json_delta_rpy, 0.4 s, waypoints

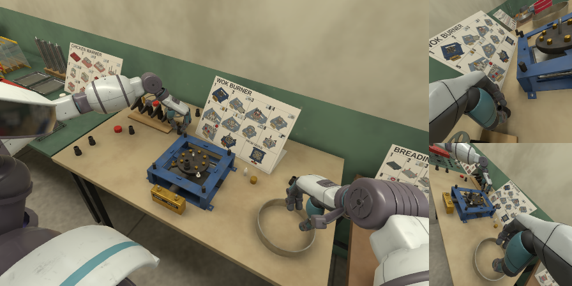R 503 -428 240, 0 0 -100, 82 58 0, 35, tips 22 30 153, 34 86 155, 9 86 155. L 836 177 44, 0 1 -100, -50 87 0, 10, tips 22 -40 153, 34 -71 154, 9 -69 154. Base. Camera 102 -351 768, 67 30 -68, 46 -88 6

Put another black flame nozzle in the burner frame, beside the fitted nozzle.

{"right": {"position": {"x": -0.1, "y": 0.0, "z": 0.2}, "thumb": {"thumb_x": 0.0, "thumb_y": -0.1, "thumb_z": 0.0}, "index": {"index_x": -0.2, "index_y": 0.7, "index_z": 0.1}, "middle": {"middle_x": 0.0, "middle_y": 0.2, "middle_z": 0.1}}, "left": {"position": {"x": 1.1, "y": -0.1, "z": 77.2}, "rotation": {"roll": 0.2, "pitch": -0.2, "yaw": 5.7}, "grip": 0.00, "thumb": {"thumb_x": 0.4, "thumb_y": -9.3, "thumb_z": -2.6}, "index": {"index_x": -1.0, "index_y": 6.0, "index_z": -2.0}, "middle": {"middle_x": 0.0, "middle_y": 6.0, "middle_z": -3.0}}, "base": {"forward": 0.0, "left": 0.1, "turn_left": 0.0}}
